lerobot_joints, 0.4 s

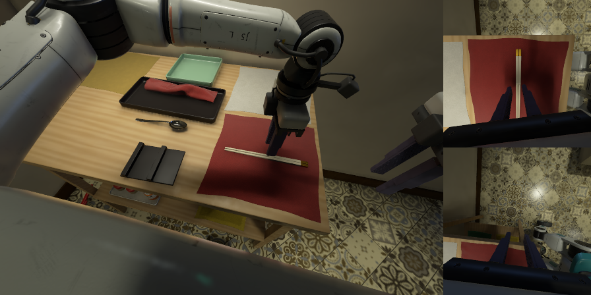R joints 122 62 -114 122 105 -87 -34, 372 -269 98, 0 1 -100, -100 0 0, 36. L joints 101 4 -100 84 -78 82 -2, 435 -44 54, 0 0 -100, -99 -16 0, 28. Torso joints 314. Base. Head 14 54. Camera 140 18 423, 56 14 -81, 25 -97 0
{"right_j1.pos": 122.2, "right_j2.pos": 62.5, "right_j3.pos": -113.6, "right_j4.pos": 121.7, "right_j5.pos": 105.4, "right_j6.pos": -87.1, "right_j7.pos": -34.1, "right_grip.pos": 28, "left_j1.pos": 101.5, "left_j2.pos": 4.3, "left_j3.pos": -99.6, "left_j4.pos": 84.3, "left_j5.pos": -77.7, "left_j6.pos": 82.4, "left_j7.pos": -2.3, "left_grip.pos": 22, "t1.pos": 313.8, "forward.pos": 0.0, "left.pos": 0.0, "turn_left.pos": 0.0, "pan.pos": 14.4, "tilt.pos": 54.3}

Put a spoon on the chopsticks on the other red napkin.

{"right_j1.pos": 122.3, "right_j2.pos": 62.5, "right_j3.pos": -113.5, "right_j4.pos": 121.7, "right_j5.pos": 105.6, "right_j6.pos": -87.3, "right_j7.pos": -34.1, "right_grip.pos": 28, "left_j1.pos": 104.0, "left_j2.pos": 10.3, "left_j3.pos": -101.8, "left_j4.pos": 89.0, "left_j5.pos": -76.0, "left_j6.pos": 81.3, "left_j7.pos": 13.0, "left_grip.pos": 22, "t1.pos": 312.8, "forward.pos": 0.0, "left.pos": 0.0, "turn_left.pos": 0.0, "pan.pos": 14.4, "tilt.pos": 54.3}
